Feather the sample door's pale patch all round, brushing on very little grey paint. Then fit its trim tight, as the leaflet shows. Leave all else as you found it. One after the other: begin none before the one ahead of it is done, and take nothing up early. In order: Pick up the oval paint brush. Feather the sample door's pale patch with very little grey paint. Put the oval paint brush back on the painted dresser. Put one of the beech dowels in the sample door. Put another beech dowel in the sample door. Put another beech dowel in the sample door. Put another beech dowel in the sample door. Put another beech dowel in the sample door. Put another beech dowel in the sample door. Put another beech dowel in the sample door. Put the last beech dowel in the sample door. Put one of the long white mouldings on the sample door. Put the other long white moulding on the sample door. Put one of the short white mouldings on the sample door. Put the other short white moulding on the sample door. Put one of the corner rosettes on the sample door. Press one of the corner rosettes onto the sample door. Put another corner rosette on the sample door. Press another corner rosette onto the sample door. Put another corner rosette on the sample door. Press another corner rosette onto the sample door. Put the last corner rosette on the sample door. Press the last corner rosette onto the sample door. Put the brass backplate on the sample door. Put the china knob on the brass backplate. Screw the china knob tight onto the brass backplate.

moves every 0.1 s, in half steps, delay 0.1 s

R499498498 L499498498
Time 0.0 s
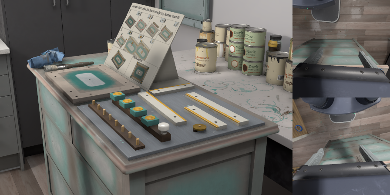C521 R380585520500600500462500592110e361532444 L356589599500600500462500593110e282533575

R499494498 L499494498
R499480498e500482500 L499480498e500482500
R499464498e500464500 L499462498e500464500
R498450497e500454500 L499450498e500454500
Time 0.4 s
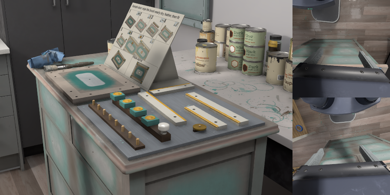C521 R381581520500600500462500592110e361528444 L356585599500600500462500593110e282530575

R498448497e500456500 L498448497e500456500
R499452498e500458500 L498452497e500458500
R497458500e500458500 L499458498e500458500
R497472500e499460498 L497472500e500460500
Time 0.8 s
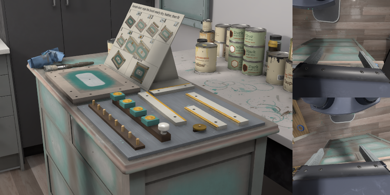C521 R380570520500600500462500592110e361519444 L356575598500600500462500593110e282521575

hold
hold
hold
hold
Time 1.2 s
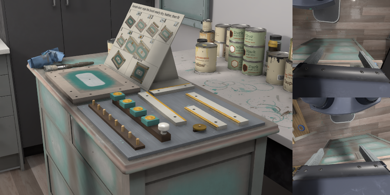C521 R380569520500600500462500592110e361516444 L356574599500600500462500593110e282518575

hold
B502501500
B508504498
B518510495
B529516491
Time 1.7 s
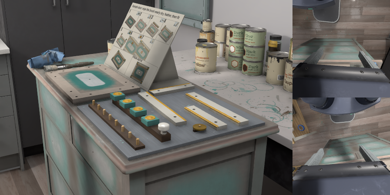C521 R381569521500600500462500593110e363516447 L358574600500600500463500593110e285518578

B539522488
B547526487
B554529485
B557530484
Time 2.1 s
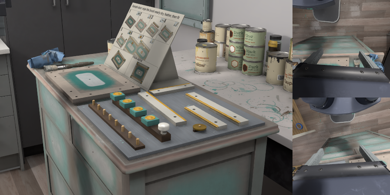C521 R395569534500600500465500594110e375516462 L374574613500600500466500594110e302518596

B557531484
B557531484
B553529485
B548526486
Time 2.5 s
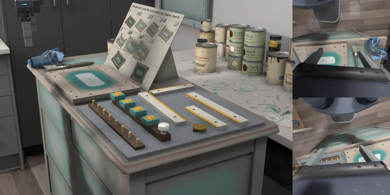C521 R415569551500600500470500595110e390516479 L397574632500600500471500596110e323518617

B541522488
R495498494 B532517491
B522512494
L496498495 B510506497
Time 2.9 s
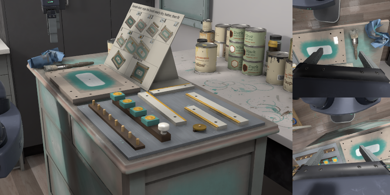C521 R428569562500600500473500596110e399516489 L413574643500600500474500596110e336518628

hold
hold
hold
hold
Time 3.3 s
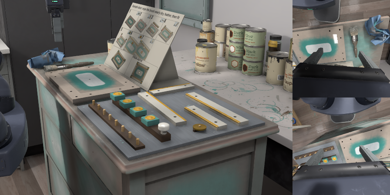C521 R428569562500600500473500596110e400516490 L414574643500600500474500597110e337518629

hold
hold
hold
L491512511497494512460
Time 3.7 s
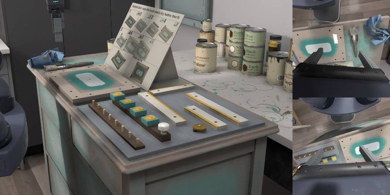C521 R429569562500600500473500596110e400516490 L414574644500600500474500597110e338518629

L487526527492488526460
L484542543491486531460
L480554554491486531500
L477564561489484530467
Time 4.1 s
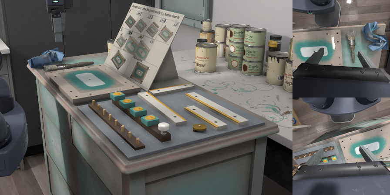C521 R429569562500600500473500596110e400516490 L412581650482598493466500594090e349518633

L478570558488484531500
L481568548488486531500
L485560533487486529500
L487542517487486529500
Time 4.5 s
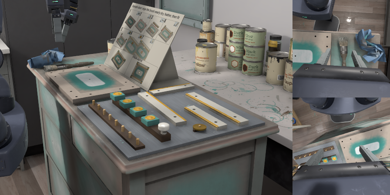C521 R429569562500600500473500596110e400516490 L408595662462591481456500590064e364521640

L489528505487486527500
L494514499492492516500
hold
hold
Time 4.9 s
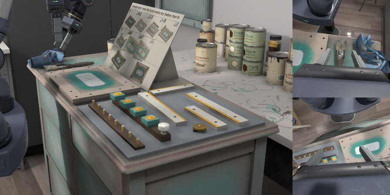C521 R429569562500600500473500596110e400516490 L407601664451582470449500586064e372525643

hold
L499498498500500500500
hold
R495502504500506503460 L499508498500498500500
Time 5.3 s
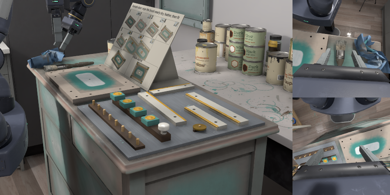C521 R429569562500600500473500596110e400516490 L407601664451582471449500586064e372525643

R488504514497514510460 L500528497500496500500
R479510530498522514460 L502552499501494502500
R474514543497524517460 L501572502501494502500
R470516551499524516460 L500576500
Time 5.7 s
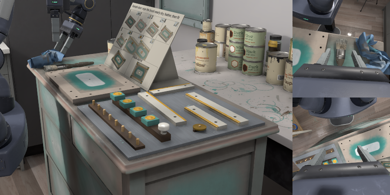C521 R426571567493600499485500599083e404517495 L407608664451582469446500584064e376527646

R466518559499524516460 L499570498
R465520560500524517460 L499552498
R464520563502524516460 L499532498
R464520563502524516472 L499516498502498499460
